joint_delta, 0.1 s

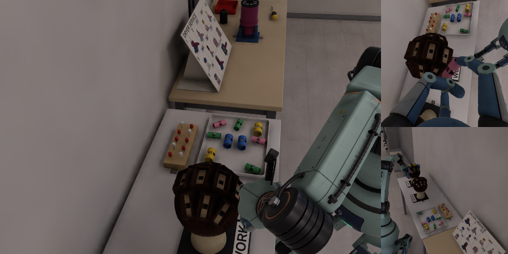R joints -23 20 76 -41 104 -91, 448 20 266, -18 -71 -68, -49 66 -56, 51, tips 0 28 102, 32 17 147, -31 19 147. Torso joints 152. Base. Camera 738 389 867, -31 -69 -65, -89 46 -5

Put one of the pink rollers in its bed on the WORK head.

R491584396477542466485t500500500i496499499m504499499
